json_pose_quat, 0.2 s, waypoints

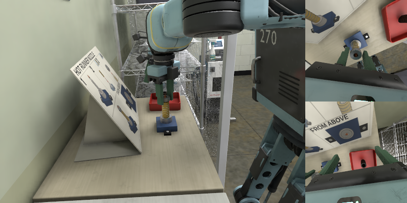R 462 -242 143, 35 0 -94, -1 -100 0, 110. L 401 -62 107, 0 0 -100, -69 -73 0, 41. Base. Camera 440 609 375, 1 -93 -38, -100 2 -6
{"right": {"position": [0.462, -0.242, 0.143], "rotation": [0.001, -0.984, 0.003, -0.176], "gripper": 0.110}, "left": {"position": [0.401, -0.062, 0.107], "rotation": [0.000, 0.929, -0.370, 0.001], "gripper": 0.041}, "base": [0.000, 0.000, 0.000]}

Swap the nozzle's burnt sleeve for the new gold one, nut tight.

{"left": {"rotation": [0.000, 0.990, -0.139, 0.001]}}
